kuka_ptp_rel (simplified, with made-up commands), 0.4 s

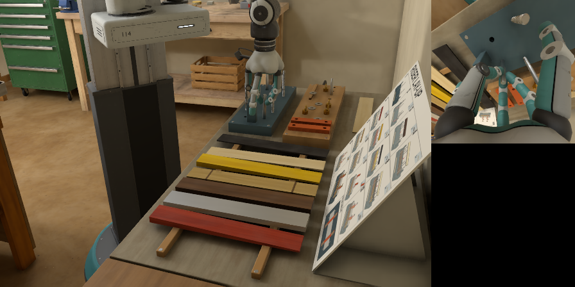R joints -41 35 123 0 22 -15, 384 279 59, 0 0 -100, 56 83 0, 5, tips 0 -10 144, 89 -29 145, 6 9 145, -6 9 145, -89 -29 145. Torso joints 815. Camera 1382 -328 491, -82 37 -44, 43 90 -5

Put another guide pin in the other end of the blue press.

PTP_REL {A1 0.04, A2 0.27, A3 -0.13, A4 0.00, A5 -0.14, A6 -0.04}
GRIP(0.0)
